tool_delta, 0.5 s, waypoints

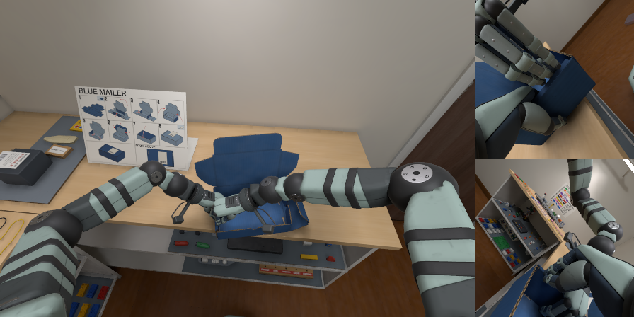R -58 611 291, -33 95 -2, -94 -33 -7, 0, tips 12 32 104, 18 39 104, 3 37 104, -11 38 102. L -70 678 350, 5 100 0, -99 5 -9, 4, tips 13 -31 104, 16 -47 104, 3 -47 105, -10 -48 102. Base. Head 6 49. Camera 1512, 0 75 66, 100 0 0

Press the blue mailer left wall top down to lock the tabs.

R501491516503501501500t500506498i500499499m500501500r500500500 L500500503500501500496t505488496i501508497m500502500r500501499 B500500500
